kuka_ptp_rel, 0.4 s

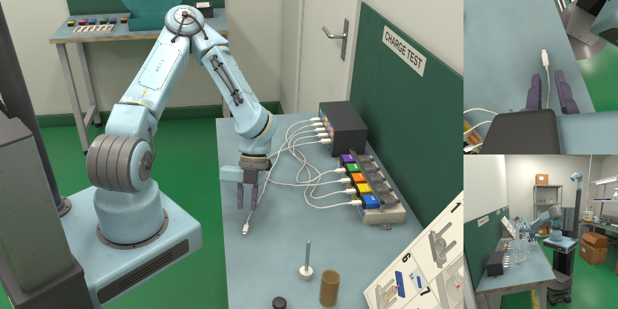R joints -36 63 -75 142 46 50 44, 298 -153 860, -33 -26 -91, -61 79 -1, 21. Torso joints 504. Base. Camera -250 -754 1525, 53 65 -54, 76 -65 -3

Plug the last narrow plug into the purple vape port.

PTP_REL {A1 4.26, A2 2.65, A3 4.91, A4 0.93, A5 8.57, A6 -3.06, A7 -4.93}
